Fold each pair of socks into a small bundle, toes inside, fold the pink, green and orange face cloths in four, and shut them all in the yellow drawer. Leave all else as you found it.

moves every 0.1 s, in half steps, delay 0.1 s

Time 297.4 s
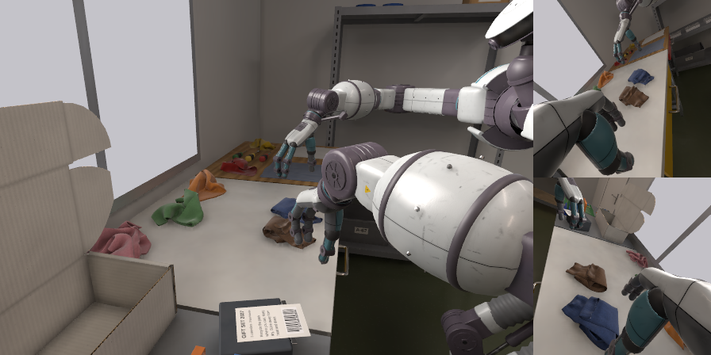C519 R529585522499600500418499443110t521493653i530623655m506623655e640532606 L528593409496600509541510409055t521480653i530404655m505404655e597547283

R500502500499508498500t500504501i499497501m500499500
R496502501499518498500t500501500i500499500m500500499
R494504500500528500500t500503500i500497500m500496500
R492504500502534499500t500504501i500498500m500499500
R492506500502538499500t500499499i500501499m500499500
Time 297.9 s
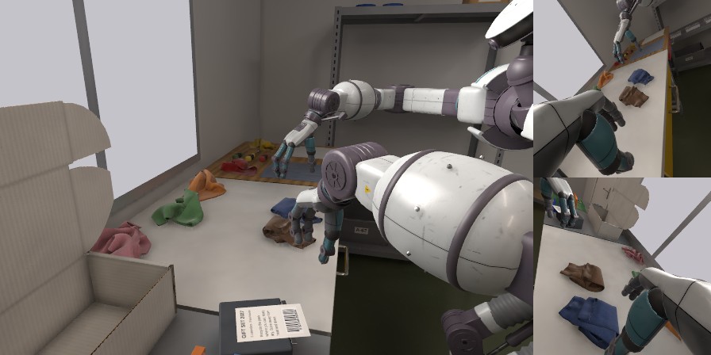C519 R528586522500600500411500455104t521496654i530620655m506621655e639532606 L528593409496600509541510409055t521480653i530404655m505404655e597547283

R490508501502540499500t500501500i500499500m500497500
R490510501500538500500t500501499i500496500m500495500
R489510499499536498500t500505500i500495500m500495500
R489510499501534498500i500496500m500495500
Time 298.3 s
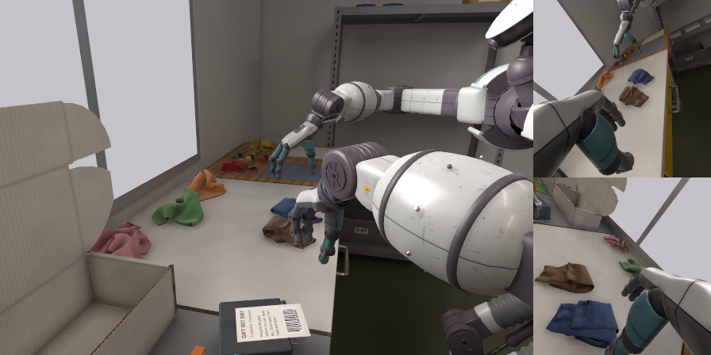C519 R526588522501600500402501480099t521498653i530617655m506617655e636534604 L528593409496600509541510409055t521480653i530404655m505404655e597547283

R490512501501534498500t500504500i500496500m500495500e472500489
R492514500501532498500t500504500i500496500m500495500e475500490
R492514500501530498500t500505500i500495500m500495500e472502489
R494516500501530498500i500496500m500495500e472508489
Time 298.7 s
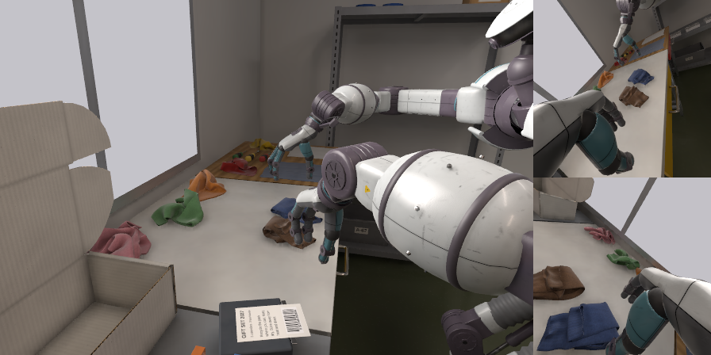C519 R524590522503600499400503503087t521503653i530612655m506611655e631534602 L528593409496600509541510409055t521480653i530404655m505404655e597547283

R491516498499530498500t500504500i500496500m500495500e475508490
R492516500499528498500t500504500i500496500m500495500
R492518500499526496500t500505500i500496500m500495500
R492518500501526496500i500496500m500495500
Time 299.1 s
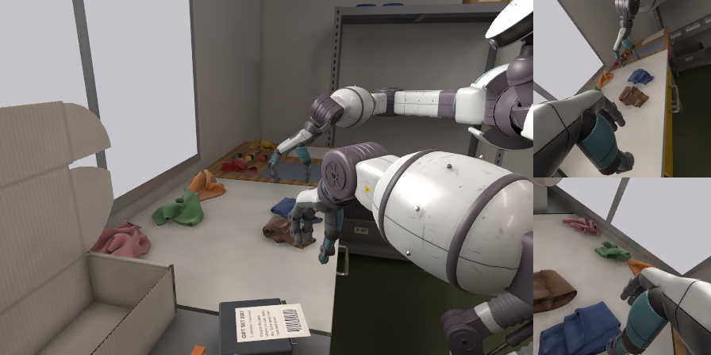C519 R523594523505600498403506526075t521509653i529606655m506604655e626536600 L528593409496600509541510409055t521480653i530404655m505404655e597547283

R491518498501526496500t500504500i500496500m500495500
R491518498499524496500t500504500i500496500m500495500
R493520498499522496500t500505500i500495500m500495500
R494520502499522498500t500507500i500495500m500496500
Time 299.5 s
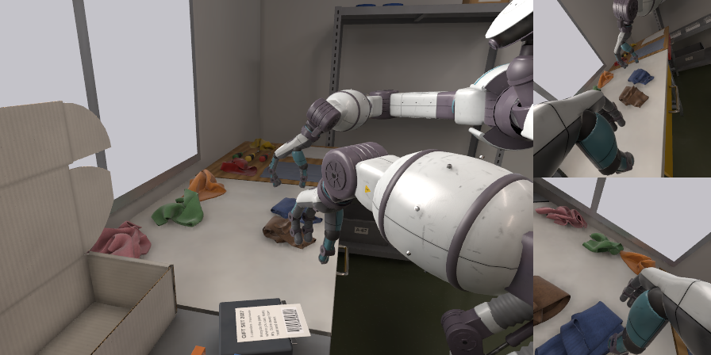C519 R521597522507600496409508540066t521513653i529602655m506598655e621538597 L528593409496600509541510409055t521480653i530404655m505404655e597547283

R494520500499522498500t500504500i500495500m500496500
R492522500499522496500t500504500i500495500e479502489
R491524498498520494500t500504500i500495500m500498500e476504486
R491526498498520494500t500504500
